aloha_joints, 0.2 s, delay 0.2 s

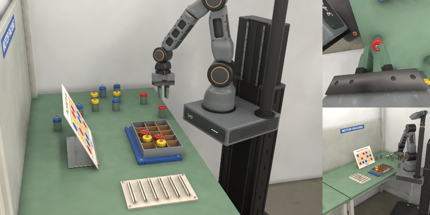R joints 50 3 143 14 39 -132, 246 -175 115, 6 17 -98, 95 -32 0, 18. Torso joints 487. Base. Camera 1177 1202 770, -51 -76 -40, -84 54 3
[0.867, 0.059, 2.501, 0.242, 0.687, -2.310, 0.19, 0.487, 0.000, 0.000, 0.000]

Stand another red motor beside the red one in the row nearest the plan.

[0.866, 0.080, 2.503, 0.245, 0.664, -2.316, 0.19, 0.487, 0.000, 0.000, 0.000]
